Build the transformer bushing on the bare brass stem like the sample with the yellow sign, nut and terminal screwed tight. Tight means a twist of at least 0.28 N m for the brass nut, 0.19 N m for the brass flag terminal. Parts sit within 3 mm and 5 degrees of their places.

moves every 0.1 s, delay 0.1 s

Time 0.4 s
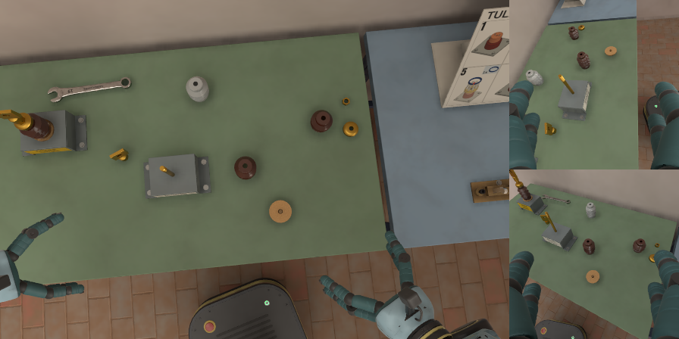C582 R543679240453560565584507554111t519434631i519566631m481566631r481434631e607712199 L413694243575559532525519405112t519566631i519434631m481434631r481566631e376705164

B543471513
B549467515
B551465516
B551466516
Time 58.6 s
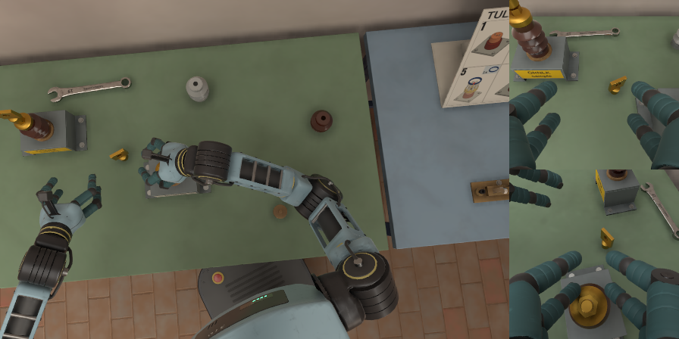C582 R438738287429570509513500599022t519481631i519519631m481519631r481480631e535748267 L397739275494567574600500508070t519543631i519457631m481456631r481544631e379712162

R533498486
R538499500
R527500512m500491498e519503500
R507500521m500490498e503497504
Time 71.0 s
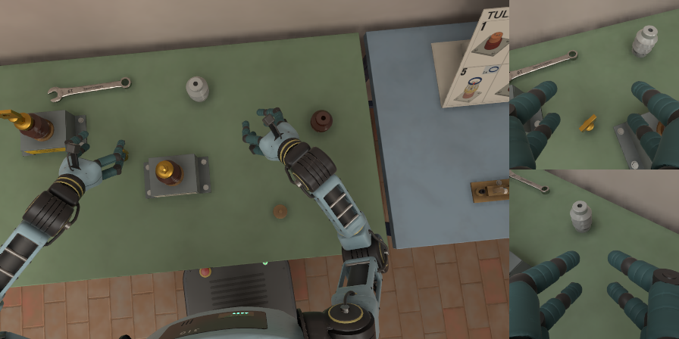C582 R505738309455567560580500560026t519479631i519521631m481521631r481479631e564751230 L415738302522567571595500470070t519543631i519457631m481456631r481544631e356712204

B503536422
B503534425
B502532430
B502529436
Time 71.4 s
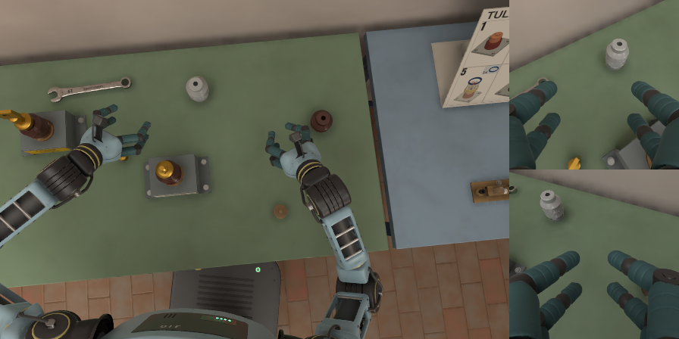C582 R519738301470567568591500541026t519479631i519521631m481521631r481479631e558751211 L430738314538567564586500449070t519543631i519457631m481456631r481544631e350712232

B502525445
B501520455
B500516465
B500511476
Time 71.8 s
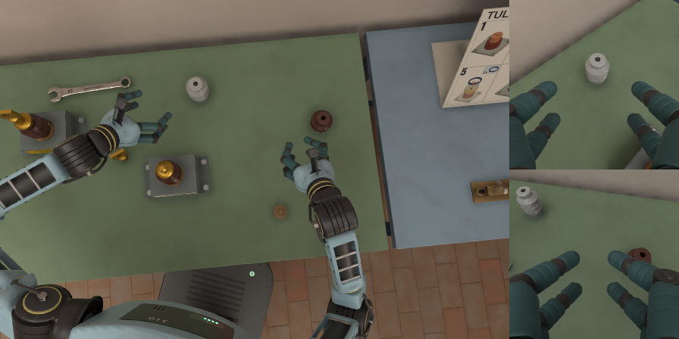C582 R526738295479567571596500528026t519479631i519521631m481521631r481479631e554751201 L439739320546567558579500439070t519543631i519457631m481456631r481544631e350712246

B500505489
hold
hold
hold
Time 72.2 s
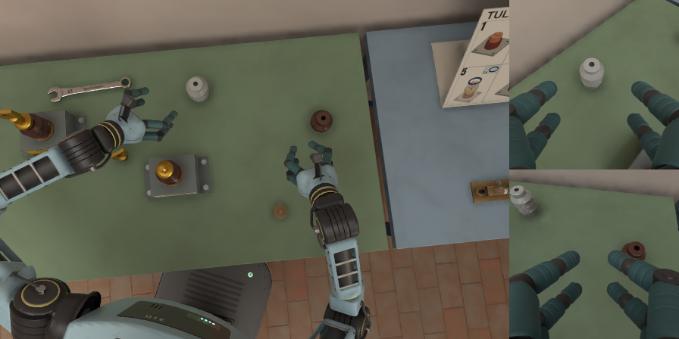C582 R528738294481567572597500525026t519479631i519521631m481521631r481479631e552751198 L442738320547567557577500436070t519543631i519457631m481456631r481544631e350712252

hold
hold
Lt500501500
Lt500505501i500495501m500496501r500505501
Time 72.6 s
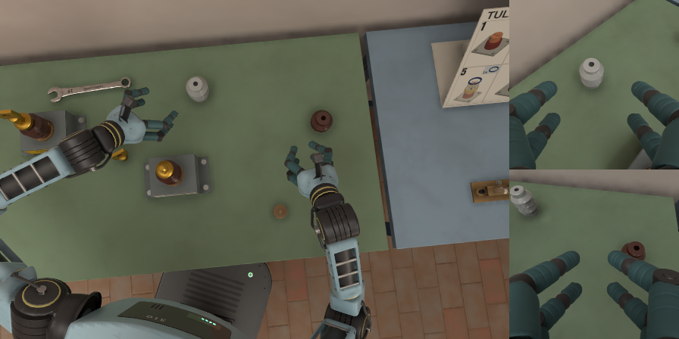C582 R528738294481567572597500525026t519479631i519521631m481521631r481479631e552751198 L442738320547567557577500436070t519543631i519457631m481456631r481544631e350712252

Lt500513501i500487501m500488501r500512501
Lt500518500i500481500m500482500r500518500
Lt500517499i500482499m500482499r500517499
Li500488499r500512499
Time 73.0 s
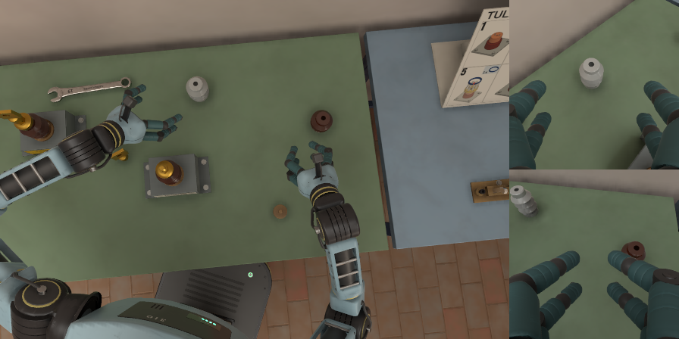C582 R528738294481567572597500525026t519479631i519521631m481521631r481479631e552751198 L442738320547567557577500436106t519562632i519440632m481440632r481560632e350712252

hold
hold
hold
L492502502t500491500i500509500m500509500r500492500
L483506507500501501500t500488500i500512500m500513500r500488500
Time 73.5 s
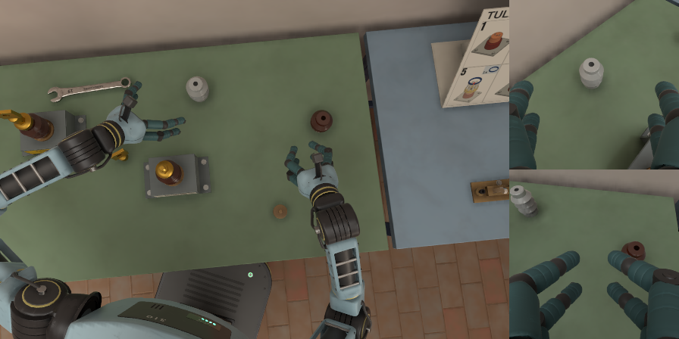C582 R528738294481567572597500525026t519479631i519521631m481521631r481479631e552751198 L441739321547567557577500436112t519564631i519436631m481436631r481564631e349712251

L470512513498503506500t500489500i500512500m500512500r500489500
L459516519496506512500t500489500i500511500m500511500r500490500
L450522525493511519500t500489500i500511500m500511500r500489500
L445525528491515524500t500489495i500511495m500511495r500490498
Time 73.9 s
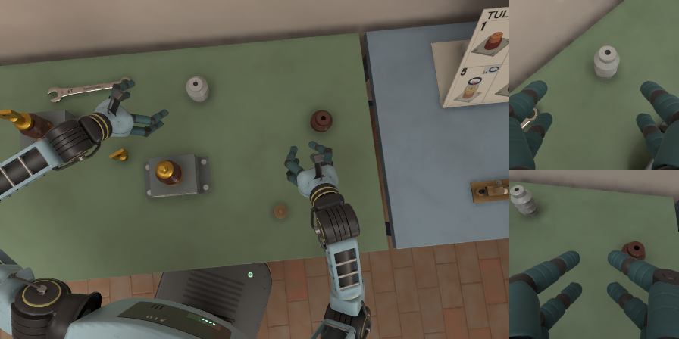C582 R528738293481567572597500526026t519479631i519521631m481521631r481479631e552751198 L429744326543574552573506431082t519548632i519450631m481451631r481550632e347708249

L443528529488519528500t500489488i500511489m500511489r500490492
L443530529485522530500t500484482i500517482m500517482r500487485
L443531528483525530500t500487485i500515484m500514484r500484483
L444532527482526529500t500490489i500511488m500511488r500487486
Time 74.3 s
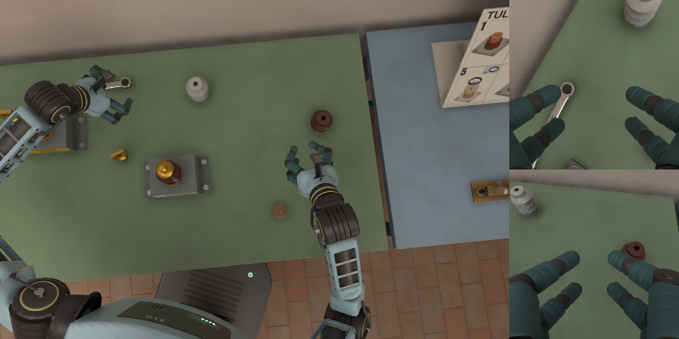C582 R528738294481567572597500525026t519479631i519521631m481521631r481479631e552751198 L409754336526592530551514415045t518530615i519469616m481469616r481534619e353712256

L444534525482525526500t500493495i500509493m500509493r500491490
L445535524482523522500t500497497i500502497m500503497r500493494
L450536521485518517500t500497499i500503498m500503498r500498497
L457535517489513513500i500502499m500502499r500497499
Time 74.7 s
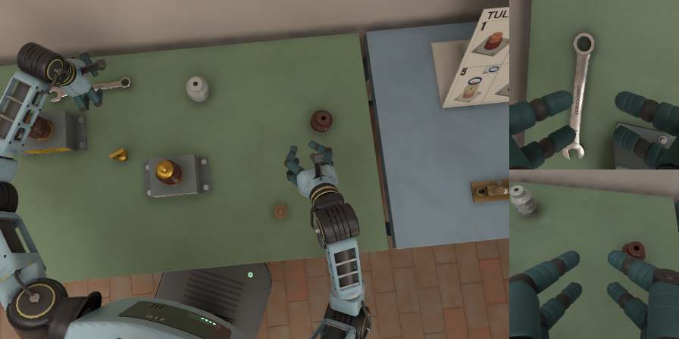C582 R528738294481567572597500525026t519479631i519521631m481521631r481479631e552751198 L391766345507600506523504403032t519524609i519475610m481476610r481524609e366714267

L469531512494508509500t500496499i500504498m500504498r500496499
L479526507t500499500i500500499m500501500r500499500
L490516503t500501500i500501500r500499500
L496508501
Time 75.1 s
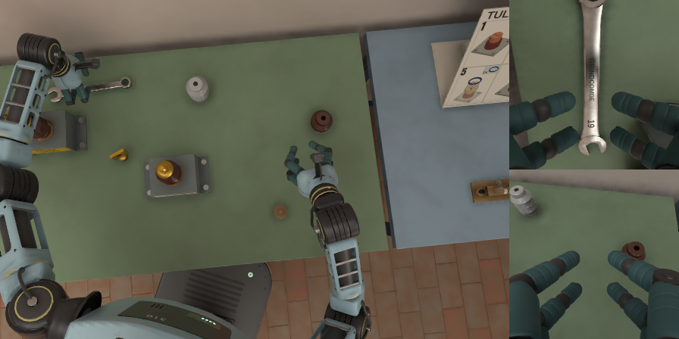C582 R528738294481567572597500525026t519479631i519521631m481521631r481479631e552751198 L382776348501600500516500401028t519522609i519477609m481478609r481522609e373715272

hold
L500500499
hold
hold
L501506499
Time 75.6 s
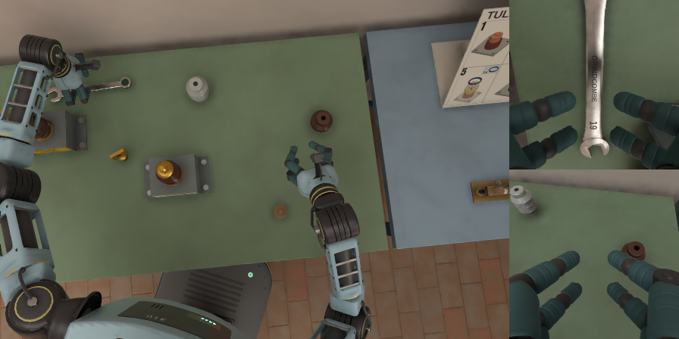C582 R528738294481567572597500525026t519479631i519521631m481521631r481479631e552751198 L382777348500600500516500401029t519523609i519478609m481477609r481522609e373715272

L501515499
L502524499
L502527499500499500500
L502525499
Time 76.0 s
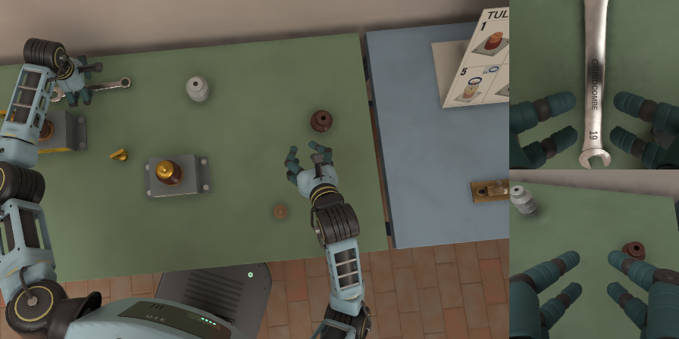C582 R528738294481567572597500525026t519479631i519521631m481521631r481479631e552751198 L382783348500600500517500401029t519523609i519478609m481477609r481522609e376717272

L501519499
L501511498
hold
L500503498i500499500
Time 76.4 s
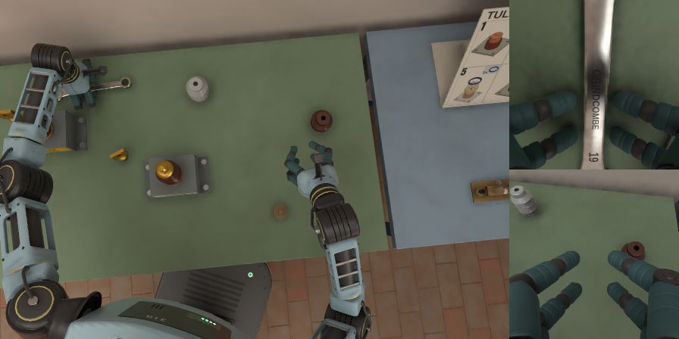C582 R528738293481567572597500525026t519479631i519521631m481521631r481479631e552751198 L382788348500600500517500402028t519523609i519478609m481477609r481522609e378718273

hold
Lt500500501r500501501
Li500499501
L500501499t500496501i500504501m500505501r500496501
L500499499
L500498499t500495500i500505500m500505500r500495500
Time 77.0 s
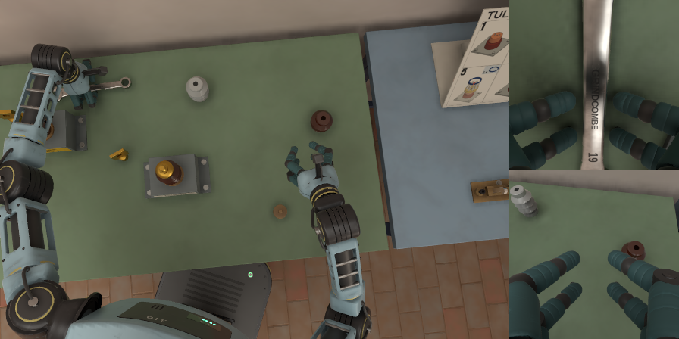C582 R528738293481567572597500525026t519479631i519521631m481521631r481479631e552751198 L382788348500600500517500401025t519521609i519479609m481479609r481520609e378718273

Lt500495500i500505500m500505500r500495500
Lt500495500i500505500m500505500r500495500
Lt500501500i500505500m500500501r500497500
L500498498t500497498i500505497m500505497r500495497
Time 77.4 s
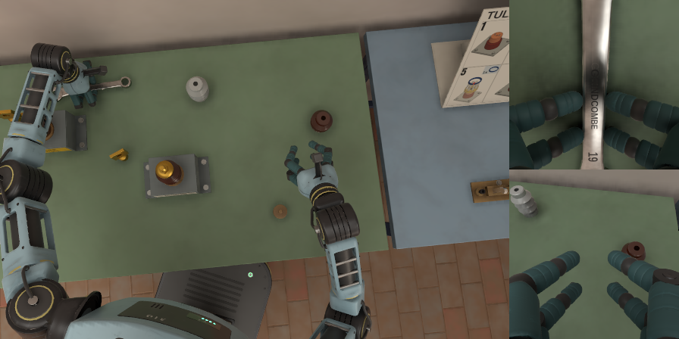C582 R528738294481567572597500525026t519479631i519521631m481521631r481479631e552751198 L382787348500600500517500401015t519516610i519484609m481483610r481516610e377718273

Lt500490493i500514489m500515489r500486489
Lt500485488i500519482m500521481r500480481
Lt500490493i500514488m500516487r500484487
L500499499t500490492i500515487m500516486r500484486
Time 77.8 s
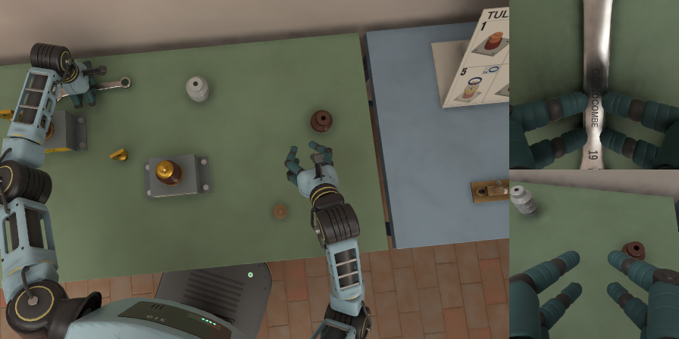C582 R528738293481567572597500525026t519479631i519521631m481521631r481479631e552751198 L382787348500600500517500401009t519513607i519488607m481487608r481513608e377718273

hold
L500497499i500516486m500517485r500483485
L500494499
L500490499t500489491i500517485m500518484r500482484
L500487498
L501483497t500488490i500517484m500519483r500481483
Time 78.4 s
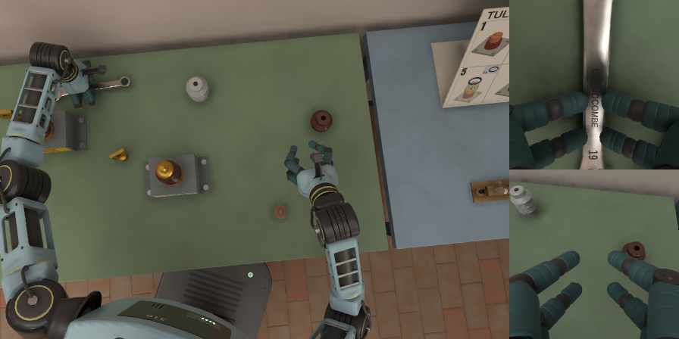C582 R528738294481567572597500525026t519479631i519521631m481521631r481479631e552751198 L382786349500600500517500401009t519513607i519488607m481487608r481513608e377718273

L501478497
L501471498500498500500i500518482m500519481r500481481
L501463498500493500500
L502456497500486500500t500487488i500519481m500520480r500480480
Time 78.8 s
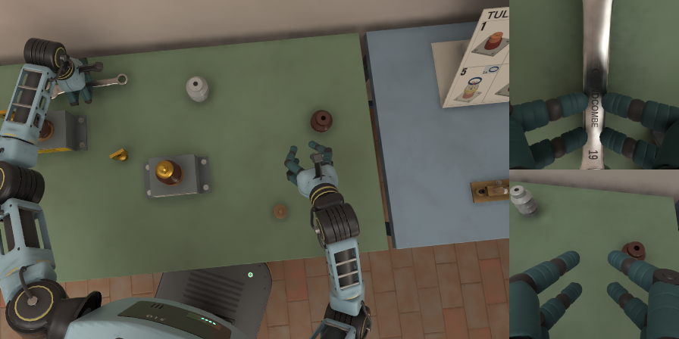C582 R528738294481567572597500525026t519479631i519521631m481521631r481479631e552751198 L382778348500600500518500402009t519513607i519488607m481487608r481513608e373715272

L502452495500478500500
L503451493500472499500
L504452491500468499500
L504455489500467500500
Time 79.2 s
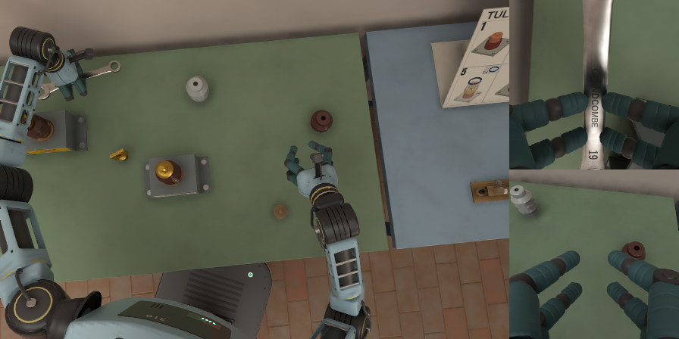C582 R528738294481567572597500525026t519479631i519521631m481521631r481479631e552751198 L383763347500600500542500409009t519513607i519488607m481487608r481513608e369711271

L505459486499466500500
L505463484499466500500
L506466482499466500500
L506469480500466500500e491500493
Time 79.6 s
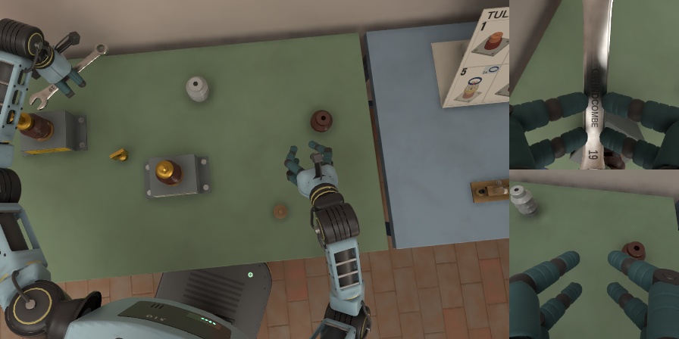C582 R528738294481567572597500525026t519479631i519521631m481521631r481479631e552751198 L384750343500600500574500432009t519513607i519488607m481487608r481513608e365708269

L506472478500466500500e491501493
L506475477500466500500e489498492
L507478475499466500500e487492491
L508480474499466500500e485489489
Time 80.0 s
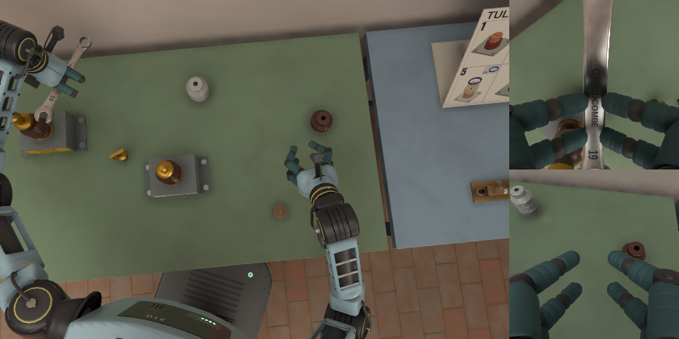C582 R528738294481567572597500526026t519479631i519521631m481521631r481479631e552751198 L386741336500600501594501466009t519513607i519488607m481487608r481513608e361707266

L508482472499466499500e484488488
L509484470500466499500e484490487
L509486469500466499500
L510488467499466499500
